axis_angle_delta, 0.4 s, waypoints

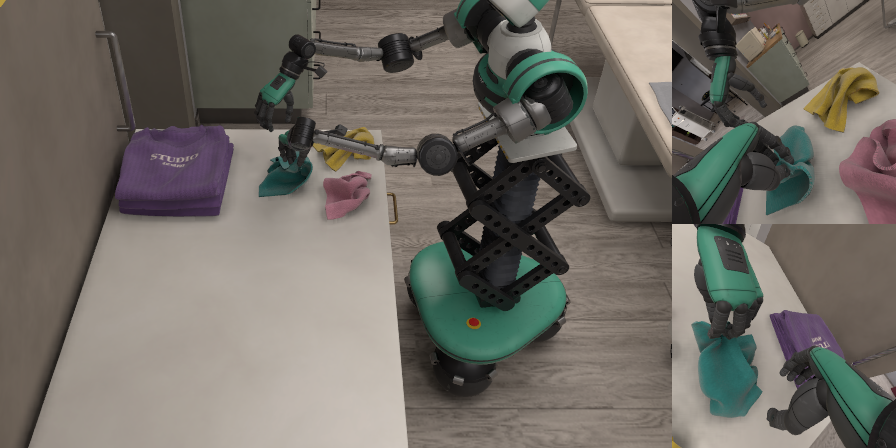R 659 -131 928, 0 -1 -100, 85 53 0, 50, tips 15 14 124, 20 79 125, 4 79 126, -13 80 122, -28 82 109. L 617 16 896, 0 -11 -99, -7 99 -11, 0, tips 11 -44 123, 23 -54 125, 0 -55 126, -12 -49 121, -27 -51 109. Base. Camera 810 1646 2139, -13 -73 -67, -99 17 1

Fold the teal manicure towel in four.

right position: 0.0 0.0 0.0; gripper: 5.0; thumb: 0.0 0.0 0.0; index: 0.0 0.0 0.0; middle: 0.0 0.0 0.0; ring: 0.0 -0.1 0.0; little: 0.0 0.0 0.0
left position: 0.0 1.3 6.4; rotation: 0.11 0.09 0.99 7.2; thumb: 1.0 -3.8 -2.3; index: -0.3 1.9 -1.0; middle: 0.5 1.6 -0.7; ring: 0.0 0.1 0.0; little: 0.0 0.1 0.0
base: 0.0 0.0 0.0
